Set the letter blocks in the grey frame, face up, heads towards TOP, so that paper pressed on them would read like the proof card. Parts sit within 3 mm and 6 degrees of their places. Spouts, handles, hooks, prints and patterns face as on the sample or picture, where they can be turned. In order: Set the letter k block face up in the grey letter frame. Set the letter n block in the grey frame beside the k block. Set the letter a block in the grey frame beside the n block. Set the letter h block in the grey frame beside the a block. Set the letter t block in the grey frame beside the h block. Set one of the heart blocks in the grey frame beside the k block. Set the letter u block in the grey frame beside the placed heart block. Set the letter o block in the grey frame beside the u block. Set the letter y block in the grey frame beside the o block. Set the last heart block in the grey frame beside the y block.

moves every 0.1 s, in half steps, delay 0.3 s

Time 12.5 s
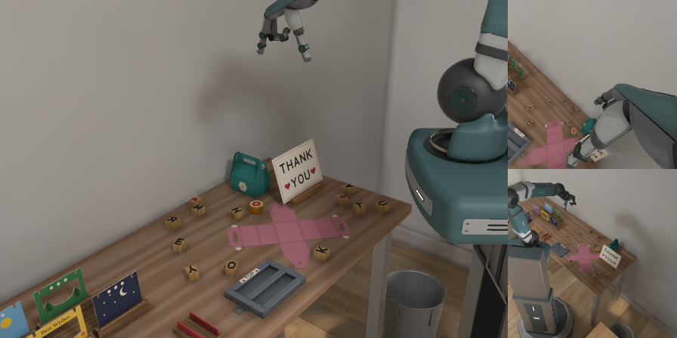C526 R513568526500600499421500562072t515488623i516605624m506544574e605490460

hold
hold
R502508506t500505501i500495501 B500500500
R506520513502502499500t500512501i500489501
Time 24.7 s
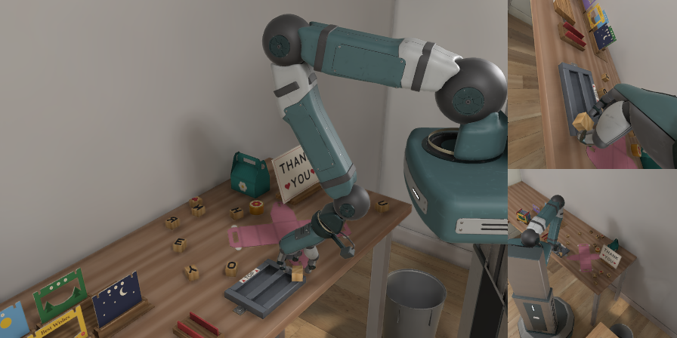C526 R519690502502597525400500509020t515522624i515571626m506543574e514557504

Rt501502499i501495499m500500498
Rt501503499m500500497
R500498500t501505499i501495499m500500497
R500486500m500500497
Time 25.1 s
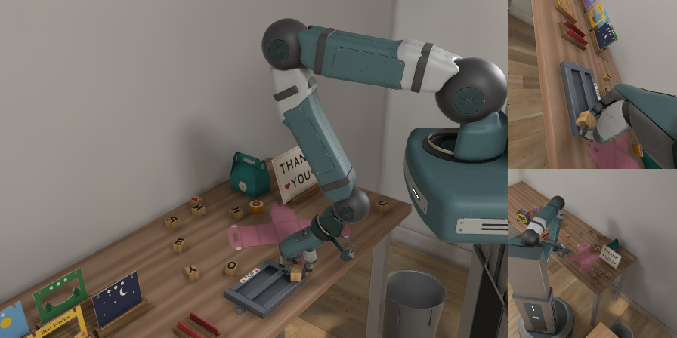C526 R519691502502597525400500509011t515529625i515566626m507543574e514559504

R503472503500502500500
R510456515500506500500
R522450531500514500500i500496499m500500498
R538466560500526500500
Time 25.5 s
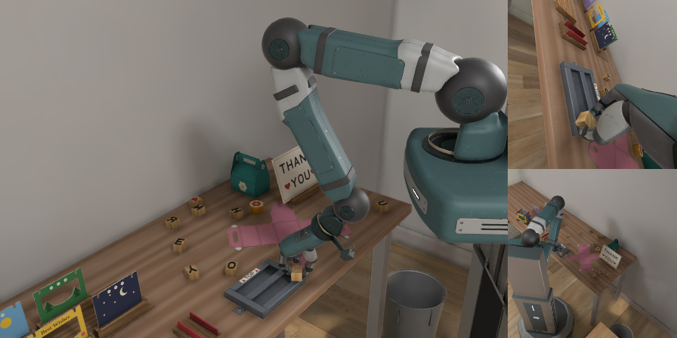C526 R519690502502597525400500509011t515528624i515565626m507543571e514558504

R552488582500536500500
R558512592500540500500
R558530590500538500500
R544550567502528499500
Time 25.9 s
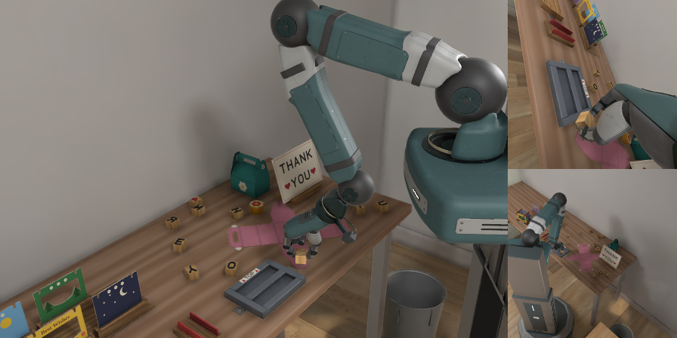C526 R523682508505597524402500520011t515528624i515565626m507544569e520549511

R529562543502516499500
R514554522502508499500
R507536508502502499500
R502518499507490496500
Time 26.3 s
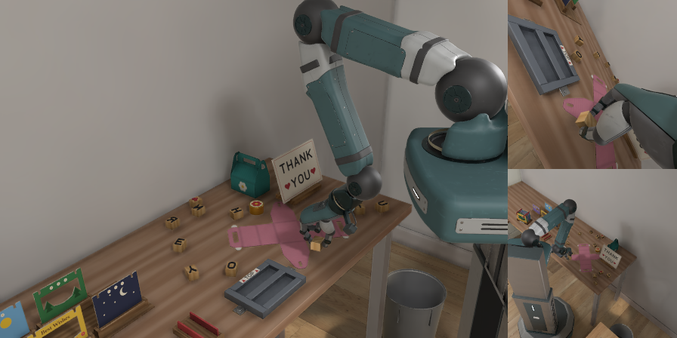C526 R534688525511597522410500544011t515528624i515565626m507544568e531554528

R500508497518476493500
R500506494532460488500
R502506490545450488500
R502508490552450490500
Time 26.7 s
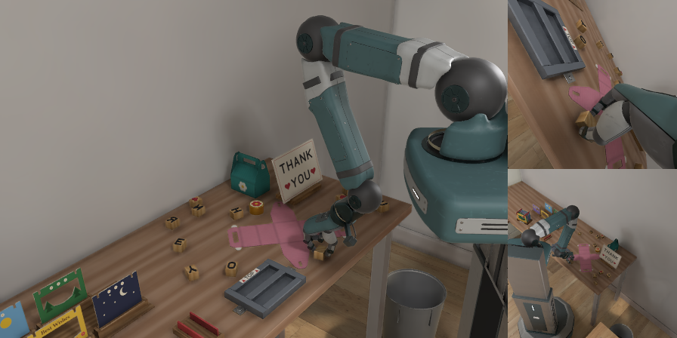C526 R536696528512596524410500545011t515528624i515565626m507544568e532563532

R502508490552456493500
R503508492543468495500
R502506493530480498500
R502504496516490500500
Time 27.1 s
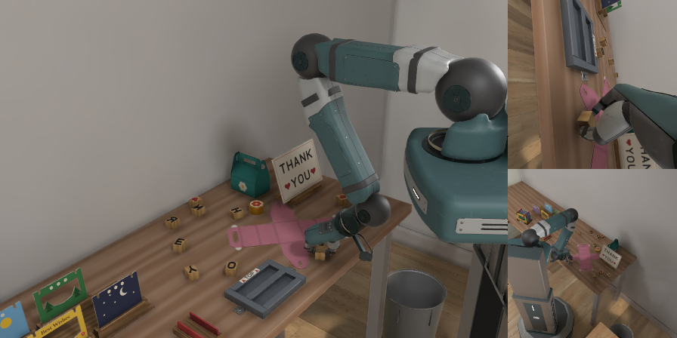C526 R536696528507584554401499514011t516529624i515565626m507544568e529574529

hold
R500496500
R500488500497500500500
R498482501492504499500
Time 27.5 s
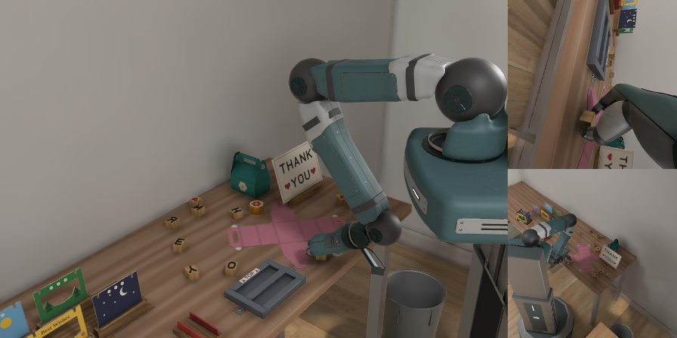C526 R536697527498570572400500498011t515529624i515566626m507544568e528585527

R497480503484510500500
R497482505470520502500
R498484507456534504500
R498488510445548510500
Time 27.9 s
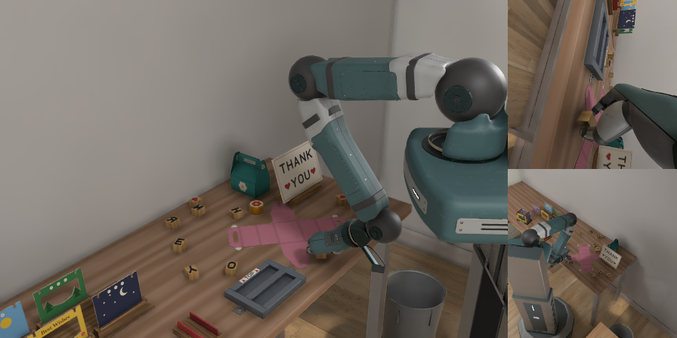C526 R536695527499571570400500499011t515529624i515566626m507543568e528582528

R496492511445560516500
R499494511444570524500
R502496511447578530500
R506498510452586536500
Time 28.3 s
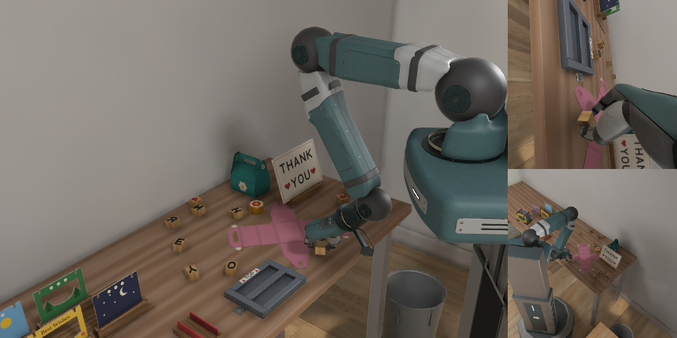C526 R536692528509588546402499522011t516529624i515566626m507543568e530566530

R508498509458588544500
R510500505466586550500t499504500i501495499
R511502504473582555500
R513504500483572557500
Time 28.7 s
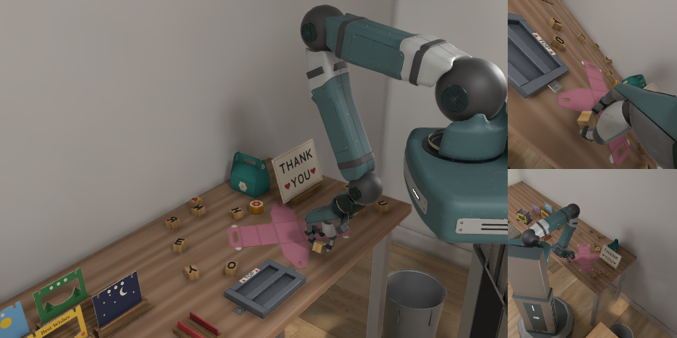C526 R536692528503600504429499571011t516529624i515566626m507543568e535558534

R511506498490562559500
R510506497497550558500
R510506497500538552500
R509508498501526538500
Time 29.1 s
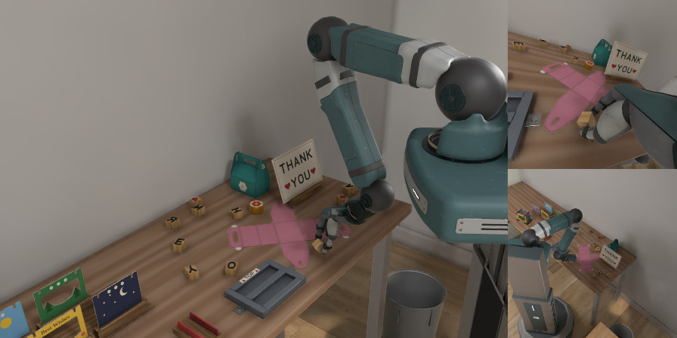C526 R536692528463593493481500598011t514529625i515565626m507543568e539567538

R504512499502514524500
R502514499502506511500
R502516499
R500512500t501504499
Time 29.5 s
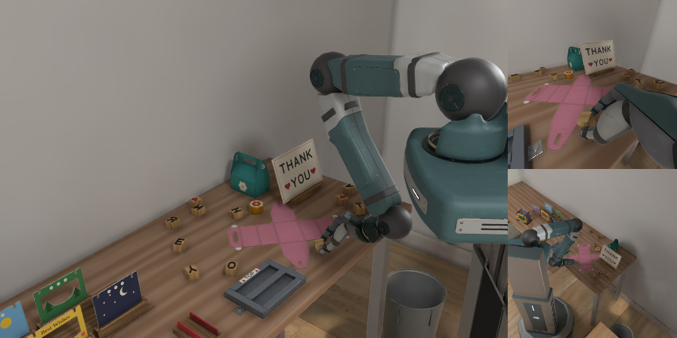C526 R537692528432573507511500599011t514529625i515565626m507543568e541585539

R500508500
hold
R500502500
hold
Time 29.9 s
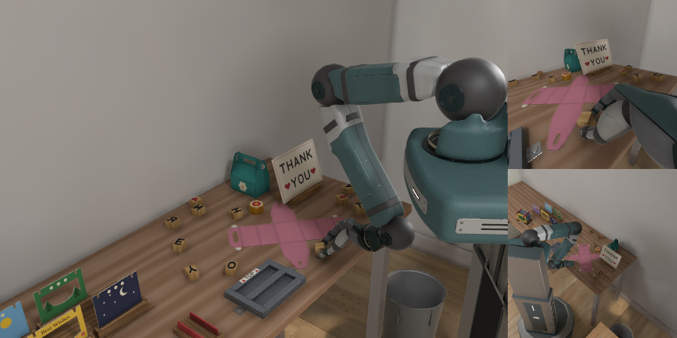C526 R537695528428569509513500599011t514529625i515565626m507543568e541591538

hold
R500504500
R500506500500500497500
R498504501499496490500
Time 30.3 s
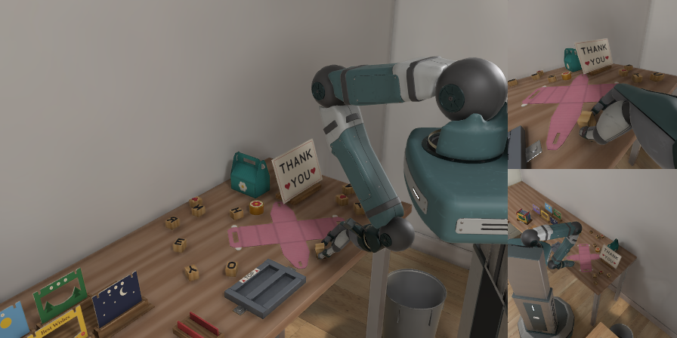C526 R537696528428569509513500599011t515529625i515565626m507543568e542591538

R497500503499488480500
R493498504499478464500
R490498503498466452500
R488496505503454445500
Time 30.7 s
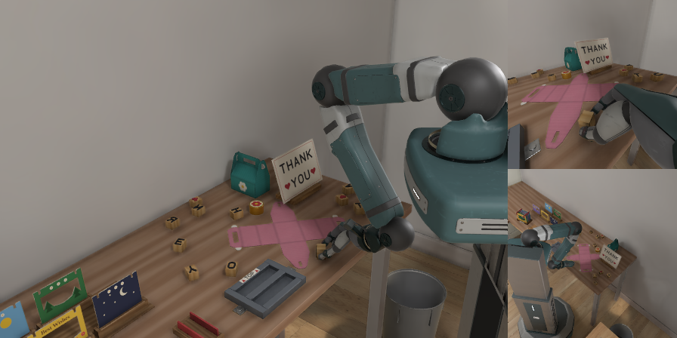C526 R537696528430571508512500599011t515529625i515565625m507543568e542590538

R489496502509444443500
R490498501514434443500
R489500499520428446500
R489500496527422451500
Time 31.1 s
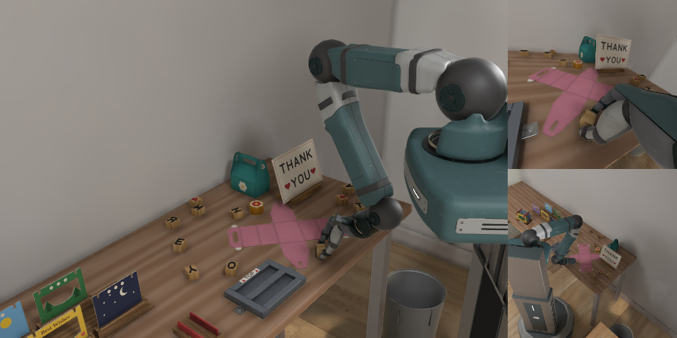C526 R537696529455589496488499599011t516528625i515565625m507543568e539575539

R491502492535418454500
R494504490543416461500
R495504488546420468500
R498506489549428474500
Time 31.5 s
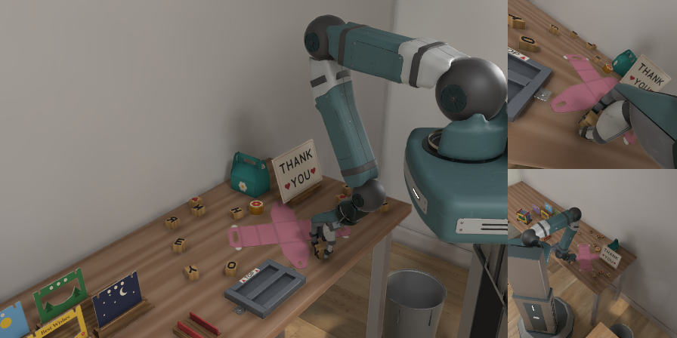C526 R536696529496600498441499581011t516528625i515565625m507543568e536563535

R501508489554436480500
R502508490555444487500
R504508489553454491500
R503508492544468496500
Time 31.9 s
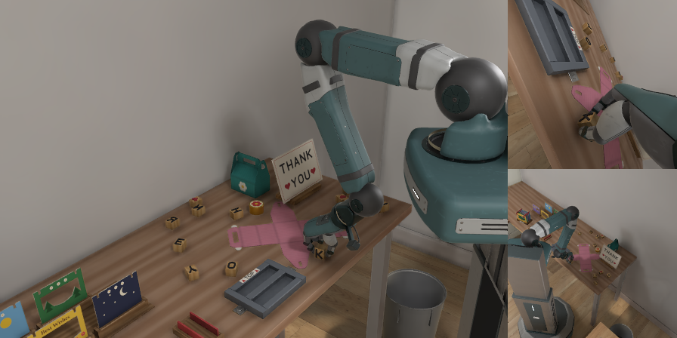C526 R536696528512594533406499535011t516528625i515565625m507543568e531566531

R503506495530480501500
R500504497514492501500
R500500500506498500500
R500496500
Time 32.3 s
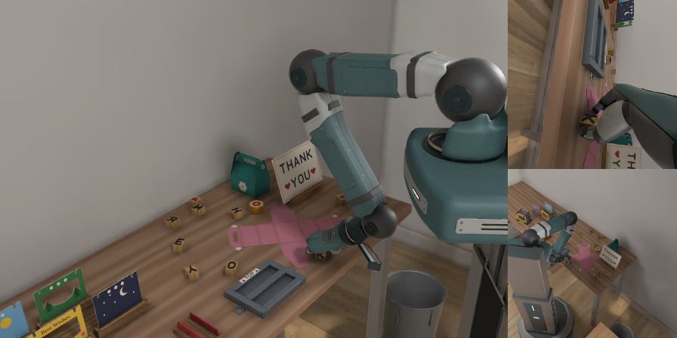C526 R536697527501574567400500501011t515529625i515565626m507543568e528581528

R500490500
R500482500493504501500
R500476503484510500500
R498478507470522502500
